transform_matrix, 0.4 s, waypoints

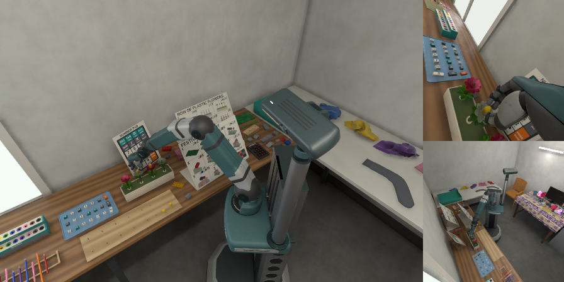R 637 -215 173, 1 0 -100, 93 -37 1, 17, tips 15 31 124, 24 62 125, 6 63 125. Base. Camera 151 690 1192, 6 -75 -66, -100 -6 -3
matrix: 0.373 0.928 0.006 0.637 0.928 -0.373 -0.002 -0.215 0.001 0.006 -1.000 0.173; gripper: 0.017; thumb: 0.015 0.031 0.124; index: 0.024 0.062 0.125; middle: 0.006 0.063 0.125
base: 0.000 0.000 0.000

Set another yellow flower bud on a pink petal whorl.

matrix: 0.373 0.928 0.005 0.635 0.928 -0.373 -0.001 -0.215 0.001 0.005 -1.000 0.173; gripper: 0.016; thumb: 0.015 0.031 0.125; middle: 0.006 0.062 0.125
